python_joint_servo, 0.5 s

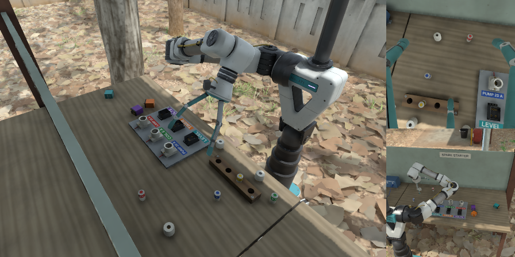R joints 101 39 -64 119 -106 101 5, 544 -59 245, 58 9 -81, -27 -92 -30, 175, tips 0 -96 200, 83 48 200, -83 48 200. Torso joints 278. Base. Camera 897 378 775, -46 -60 -65, -80 60 1
arm.servo_j([1.763, 0.679, -1.121, 2.069, -1.857, 1.757, 0.093])
arm.gripper.move(0.175)
arm.move_thumb(0.000, -0.096, 0.200)
arm.move_index(0.083, 0.048, 0.200)
arm.move_middle(-0.083, 0.048, 0.200)
torso.move(0.278)
base.move(0.000, 0.000, 0.000)

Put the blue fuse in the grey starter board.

arm.servo_j([1.801, 0.668, -1.066, 2.118, -1.848, 1.813, 0.128])
torso.move(0.225)
